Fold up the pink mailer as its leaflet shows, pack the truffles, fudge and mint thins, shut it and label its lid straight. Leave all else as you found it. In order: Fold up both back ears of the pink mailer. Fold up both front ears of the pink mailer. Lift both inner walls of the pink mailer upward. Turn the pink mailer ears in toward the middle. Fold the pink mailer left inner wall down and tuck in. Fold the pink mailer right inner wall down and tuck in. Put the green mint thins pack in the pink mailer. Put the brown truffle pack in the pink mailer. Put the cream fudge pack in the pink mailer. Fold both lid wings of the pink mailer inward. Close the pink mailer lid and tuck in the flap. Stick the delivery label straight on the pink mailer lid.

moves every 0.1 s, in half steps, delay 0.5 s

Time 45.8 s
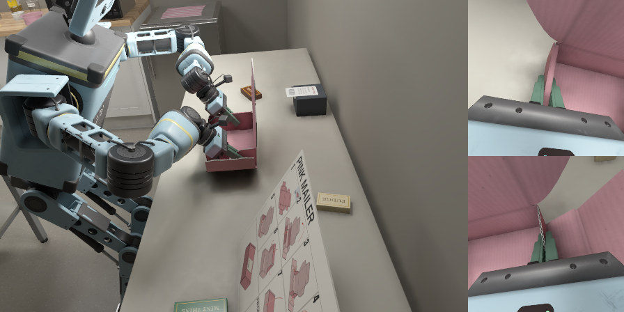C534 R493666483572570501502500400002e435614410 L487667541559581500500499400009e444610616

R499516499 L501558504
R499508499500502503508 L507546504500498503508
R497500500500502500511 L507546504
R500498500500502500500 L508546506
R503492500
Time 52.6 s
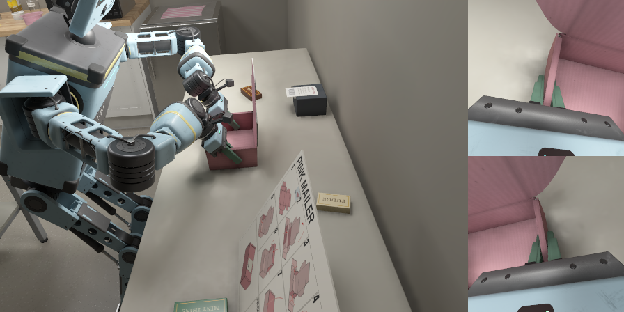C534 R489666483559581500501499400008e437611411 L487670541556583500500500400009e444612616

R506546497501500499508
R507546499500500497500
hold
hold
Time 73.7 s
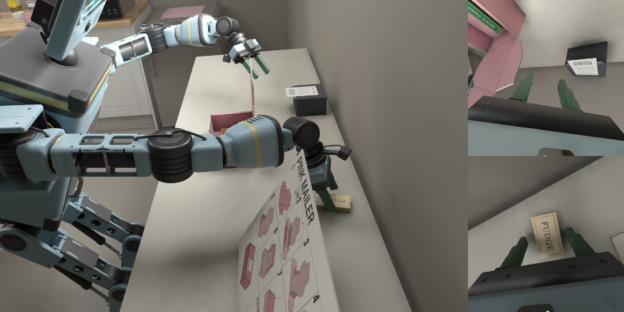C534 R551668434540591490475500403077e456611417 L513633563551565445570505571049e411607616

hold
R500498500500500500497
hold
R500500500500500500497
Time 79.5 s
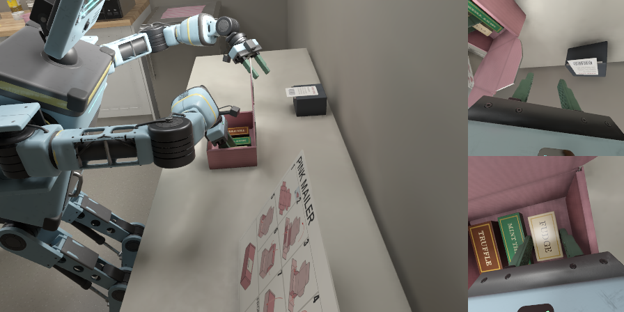C534 R486670498541591500500500400055e456607424 L513632563551565445570505571049e411606616

R501478432545562520500
R502482431546564522497
R502482434546564522500
R504480435546564522500
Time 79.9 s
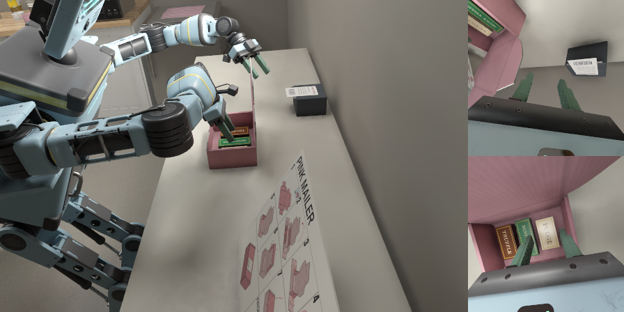C534 R486649497539592501496503400052e456596421 L513632563551565444570505571049e411606616

R505478434546564522500
R507478435546564522500
R514480442546564522500
R523480452546564522500e457518433
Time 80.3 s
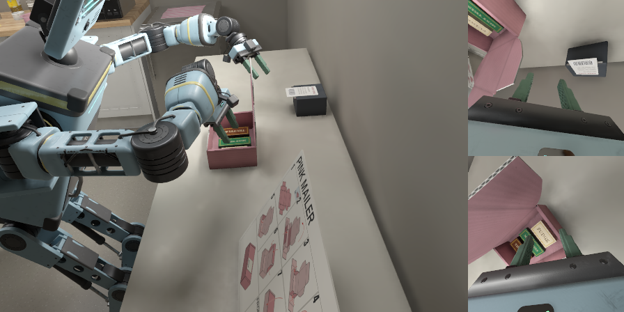C534 R486643484530594516453529417049e454600401 L513633563551565445570505571049e411606616

R539482465545564520500
R551484478545564520500
R567484494546564522500
R576488504546564522500
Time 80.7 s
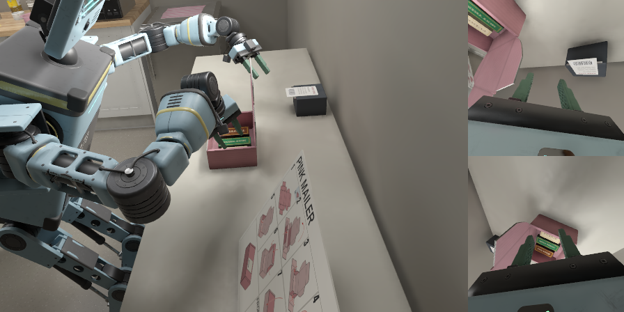C534 R487638469527589535416540463049e446606380 L513632563551565444570505571049e411606616

R582488510546564519500
R576488510542560518500
R547492505525536512500
R515496504508512503500
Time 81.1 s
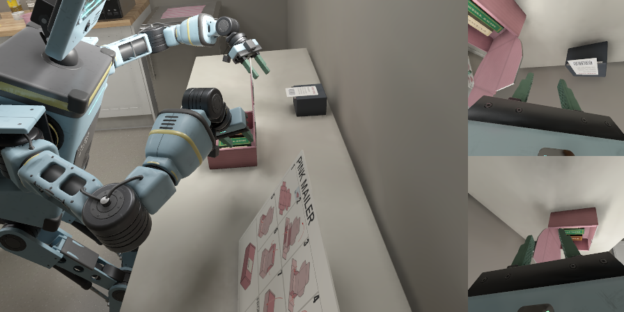C534 R495634461535579550406528521049e439611370 L513632563551565445570505571049e411607616

hold
hold
R500502500500500500500
hold
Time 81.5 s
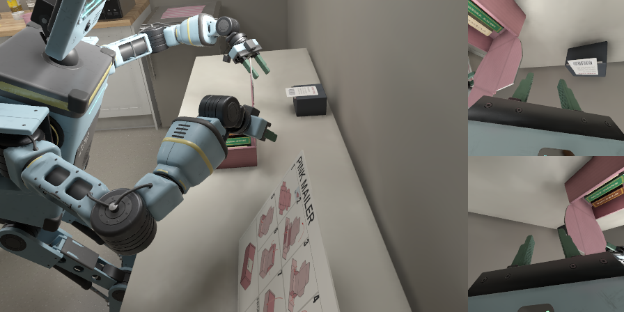C534 R512631462549567556426499567049e441616373 L513633563551565445570505571049e411607616

hold
R499500499
hold
hold
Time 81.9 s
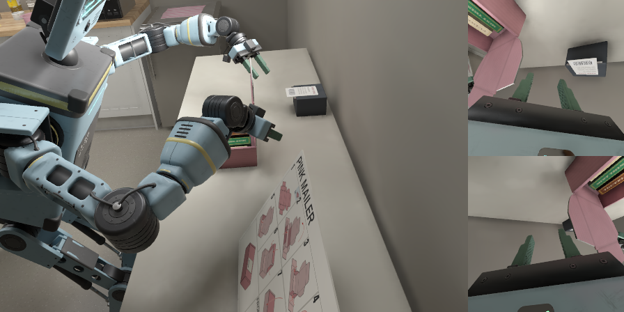C534 R514631463551566556429495571049e441616374 L513632563551565445570505571049e411607616

hold
R497500508500500497500 L494500494500500497500
R491500517502500493500 L489498486500500492500
R488500522500498492500 L489498483500500492500
R487498521499498493500 L486498483499500493500
R481498518 L480500483
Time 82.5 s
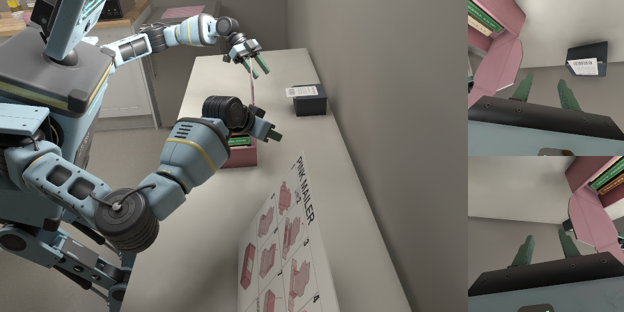C534 R514631463551566556429495571049e441616374 L513633563551565445570505571049e411607616

R474500517e500496500 L475500486
R470500518501500499500e499496499 L469500483
R469500522501498499503 L469500480500502500500
R473502521501496501500 L473500478500506500500
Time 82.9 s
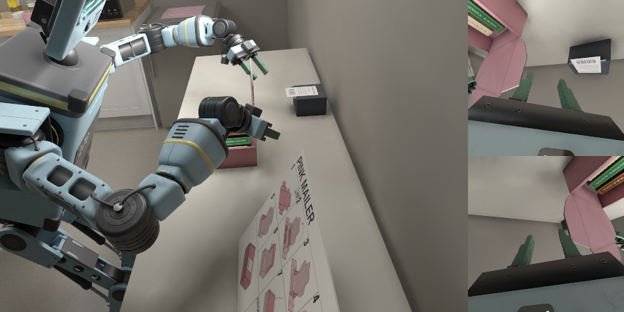C534 R512631466554563556429498570049e441617374 L511632561554563445570502571049e409607617

R477502522503490500500 L478500477497510500500
R484502527504480499500 L485502473496520499500
R491502525506472497500 L492502472494528497500
R497502525507468496500 L498502472493534496500
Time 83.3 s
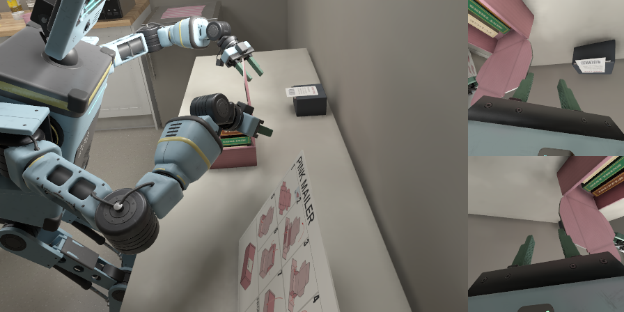C534 R507630469555562556429500570048e441617374 L506632558556562445570501571049e405607619

R500502525507466496500 L500502472493536496500
R500502528507466496500 L500502469492534497500
R501502530509468497500 L500502469492534497500
R501502527510468496500 L500502472490534496500
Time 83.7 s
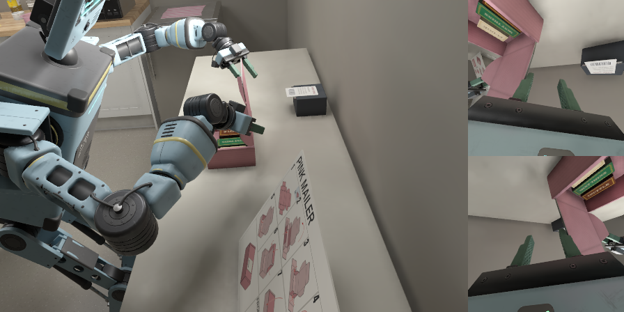C534 R502631473550561561423499564051e441617374 L501632554551561440576501565049e404607620

R500500525510466496500 L500500475489532497500
R498500527511468497500 L498500475490532498500
R498500530513470499500 L498500472489532497500
R498500533513470499500 L496500467487530498500
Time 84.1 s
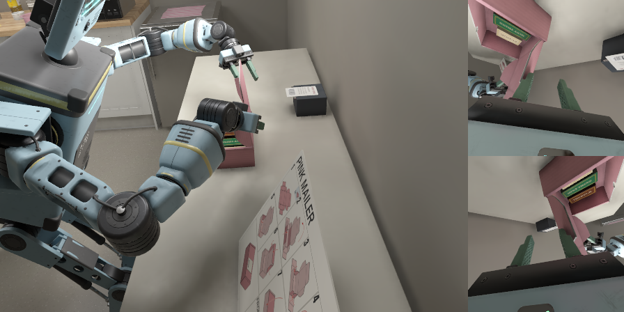C534 R502631477535557574410499543051e442620375 L501632550536557426590501544049e409611617

R498500535514474497500 L498500466486526500500
R500500534516484499500 L500500466486516500500e522510473
R500502531514494500460 L500500469486506500460e512510486
R503500520508498500460 L502500482492502500460
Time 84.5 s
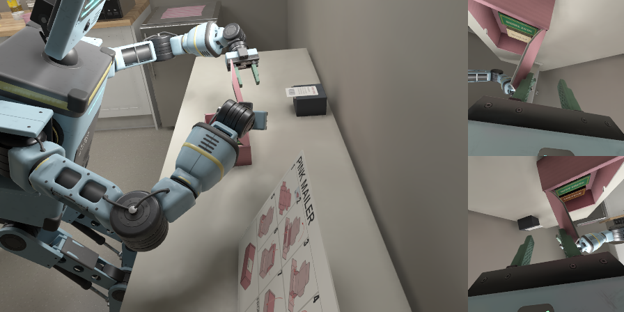C534 R502631483516551585402499519051e444624382 L501632544517550415598501520049e418615610

R506500509504500499460 L504502493497500500460
R506498503501500499467 L507500496499500499468
R506502500 L506500497
hold
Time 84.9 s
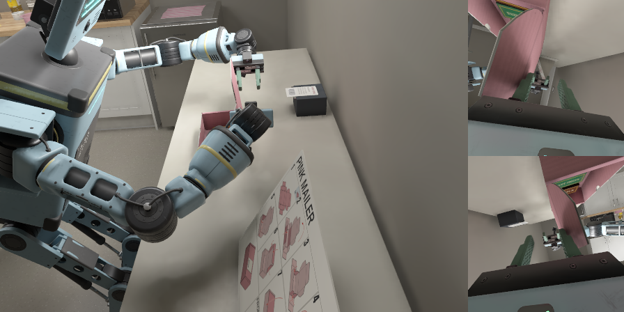C534 R501631490500541591400499500051e447629391 L501632536501541409600502501049e425618603

hold
R500498500
hold
hold
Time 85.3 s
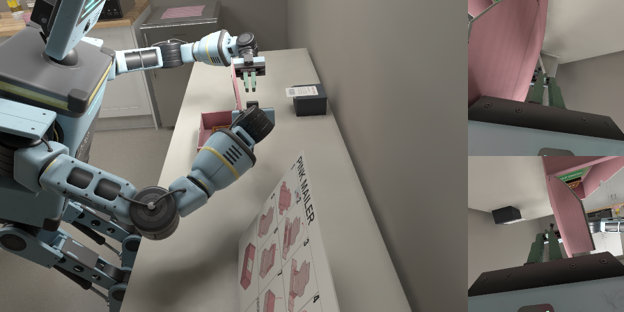C534 R502631493499537593400499499004e447631394 L501632534500537407600501500004e426619601

hold
hold
hold
hold
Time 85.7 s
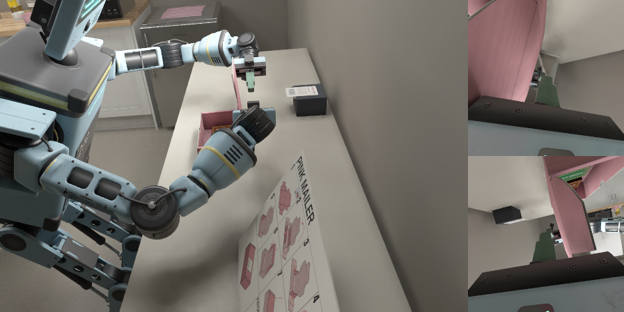C534 R502631493499537593400499499000e447631394 L502632533500537407600501500000e427619601

R500498500
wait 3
R500500489493510498530 L495498538513498496516
R502500476484520498500 L490496576527496490540
R500496472482522498500 L487494593531496489500
R500498472482522498500e493462462 L487498590528496492500
R503498472483520497500e493462465 L493500590521496496500
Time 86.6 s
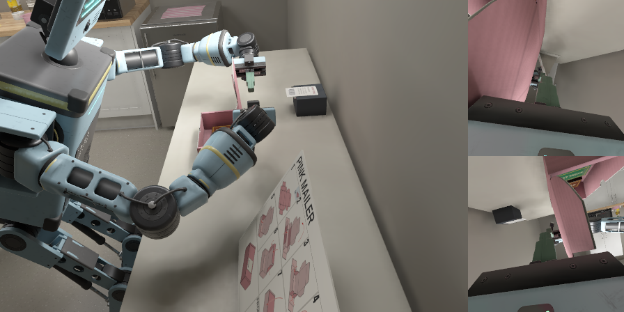C534 R502631493499537593400499499000e447631394 L502632533500537407600501500000e427619601

R503498472484520498520 L493498585514498497510
R500500475486522500500 L474502559507500499500
R500498477489522500500 L454502530504500499494
R497500480492522500500 L455504497500500500500e456498532
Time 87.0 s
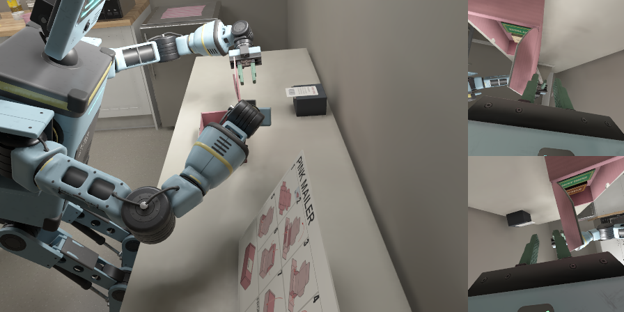C534 R503630488512547588401501513030e446627388 L500631549505553416600495502038e422614606

R497500477494526500500 L466502468496502501500
R497502477497528500500 L485502447490502501500
R496502479500530500500 L498502438489500500482
R495500480500530500500 L504500438486502500500
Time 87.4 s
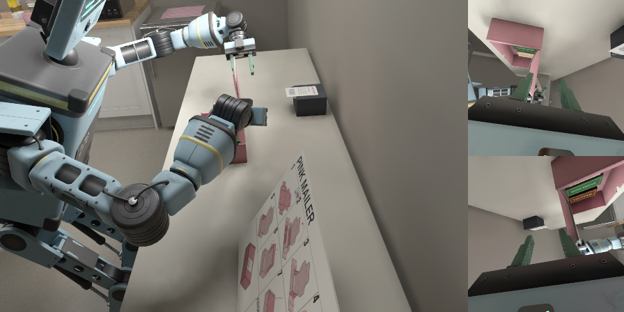C534 R503630482526556579404505529050e445619381 L495632565507561421600493503050e416611612

R493500482500528500500 L505500442483502500500
R495500483501528501500 L506500449480500500500
R496502484501526501500 L505500456480502500500
R499500490503516500500 L503500475
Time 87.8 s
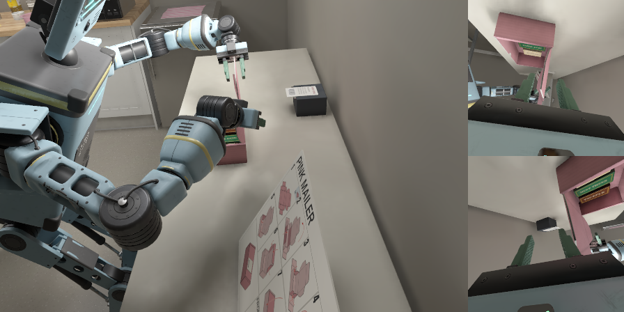C534 R503630478541558570412506547050e443616376 L489632557507557418600493503037e410612616

L502500493494500500500
hold
R499500501 L500502500500500500474
hold
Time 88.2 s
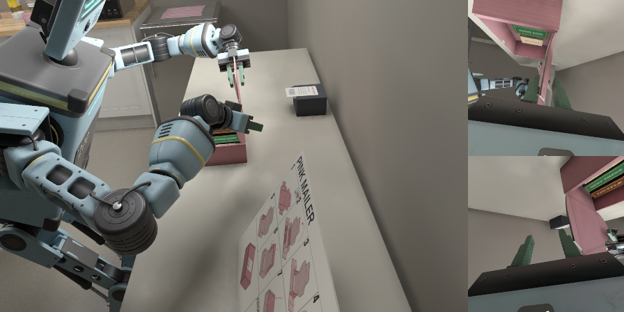C534 R501630474556558560424506565050e441616373 L490632545506546412600493503026e413616614

L500500500
hold
hold
hold
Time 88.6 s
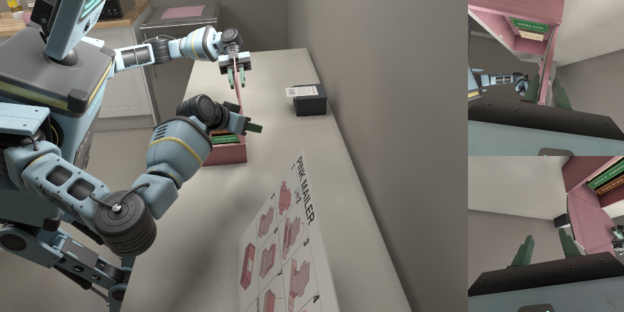C534 R501630473559557558427505569050e440617373 L491632543506542410600493503026e414618613

hold
hold
hold
hold
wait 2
